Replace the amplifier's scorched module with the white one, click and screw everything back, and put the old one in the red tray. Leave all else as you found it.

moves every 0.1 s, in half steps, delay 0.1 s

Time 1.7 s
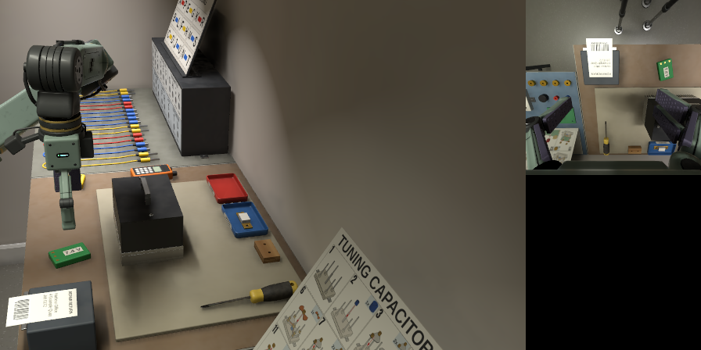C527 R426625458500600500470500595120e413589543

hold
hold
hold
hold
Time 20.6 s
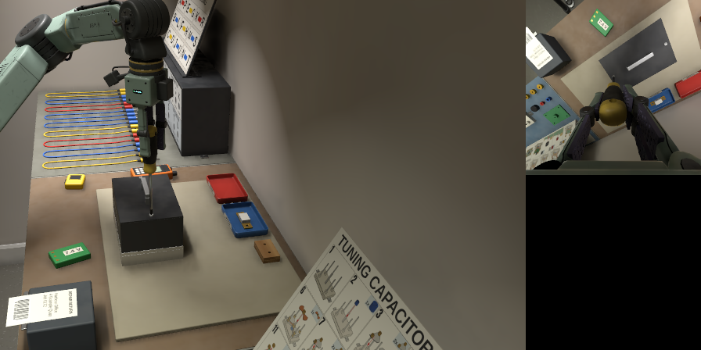C527 R451614505502600499515501599031e384581561

R500504500500384500500e505500498
R502504501500384500500e507502499
R502504501500380500500e510506498
R502504501500378500500e506498496
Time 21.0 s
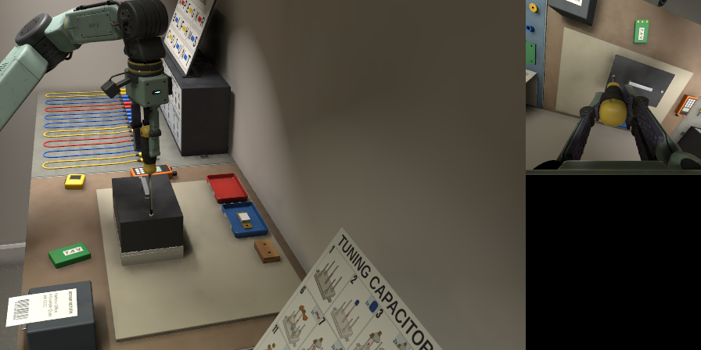C527 R451614505502600501425501566031e386581560

R500504500500380500500e502494496
R500504500500382500500e500494496
R500504500500392500500e498492495
R502504501500430500500
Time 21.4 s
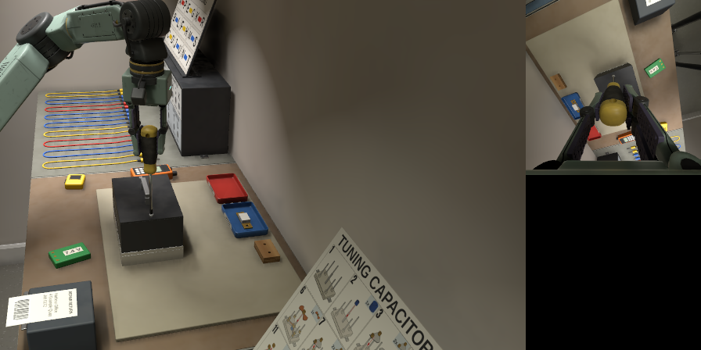C527 R451614505500600503401501484031e385579559

hold
R500504500500496500500
hold
hold
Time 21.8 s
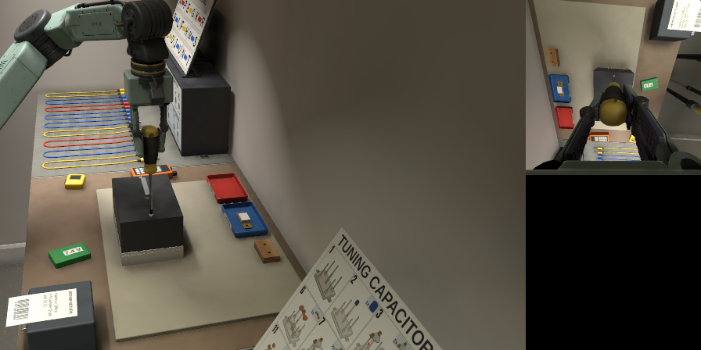C527 R451614505500600503407501463031e385578559

R502496501
R502488501500510500500
R500488500500552500500
R498496499500594500500
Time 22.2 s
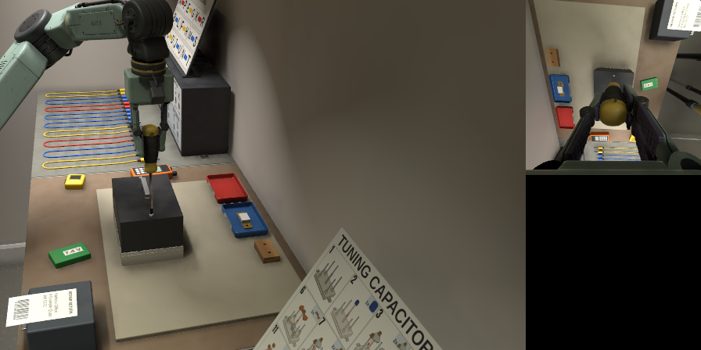C527 R452613505500600503405501470031e387580559

R500500500500616500500
R502500501500616500500e526540509
R500500500500616500500e511520505
R498498499500618500500e503508503
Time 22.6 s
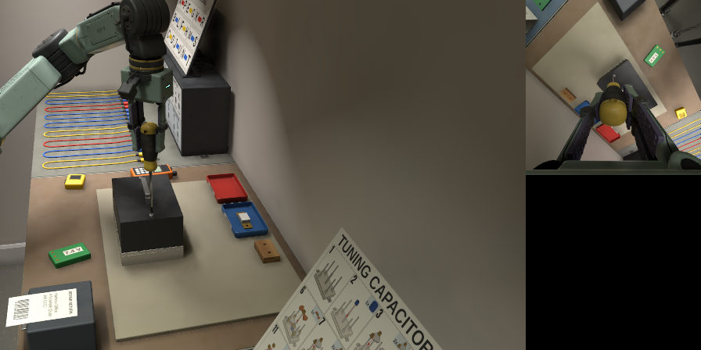C527 R452613505502600502414501552031e393590562

R500500500500620500500e497500503
R500500500502616501500e497500501
R500500500500616500500e497500501
R500500500500616500500e501506503
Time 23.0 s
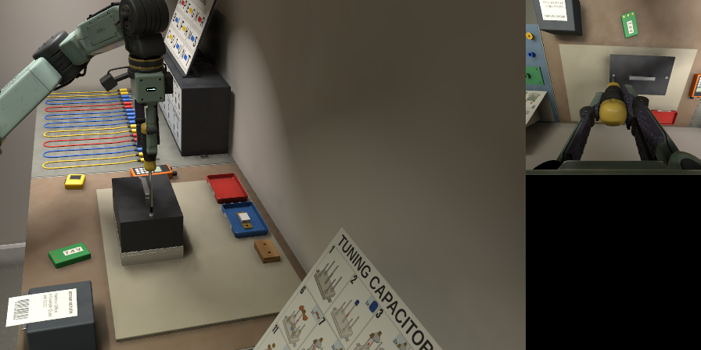C527 R451612505502600500488500599031e392590563

R500500500500618500500e502504501
R500500500500622500500e498498499
R500498500500618500500e496492498
R500498500500618500500e503500499
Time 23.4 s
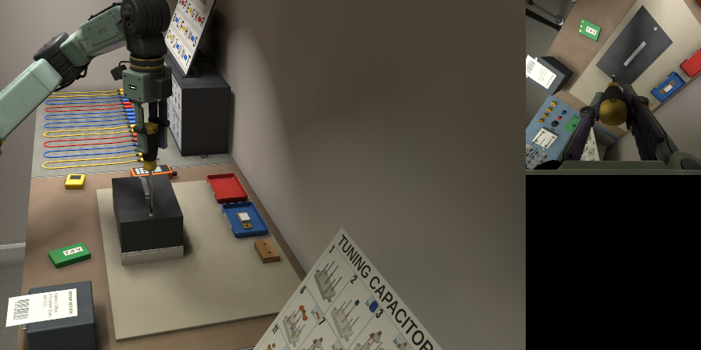C527 R451613505501600498570501572031e392590563

R500500500500618500500e505502498
R500500500500620500500e503498497
R500500500500618500500e502494496
R500500500500618500500e504494495
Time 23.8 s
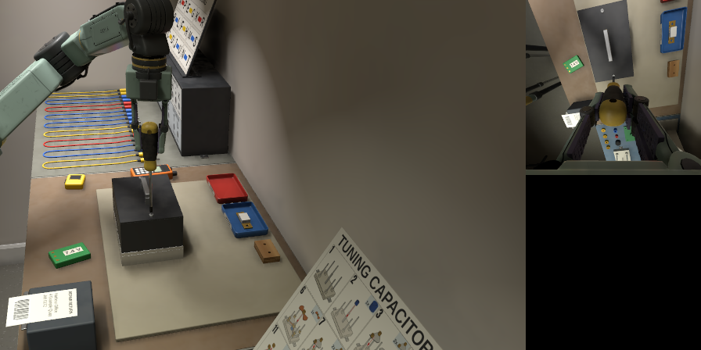C527 R452612505499600497600501502031e393590563

R500500500500620500500e502494494
R500500500500620500500e506500496
R500500500500618500500e506500496
R500500500500612500500e497490497
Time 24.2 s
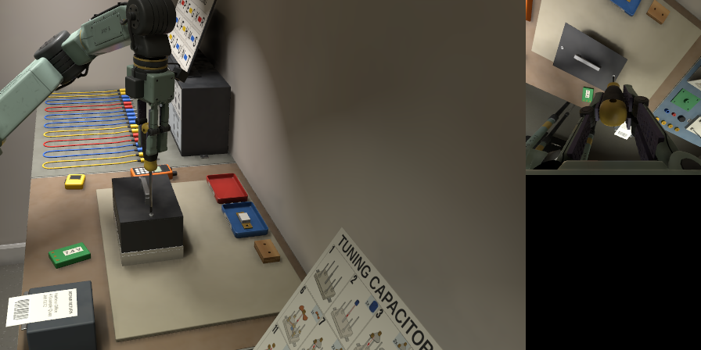C527 R452612505497600499555501417031e394590562

R500506500500570500500e492490499
R500512500500514500500
R500510500500454500500
R500504500500406500500
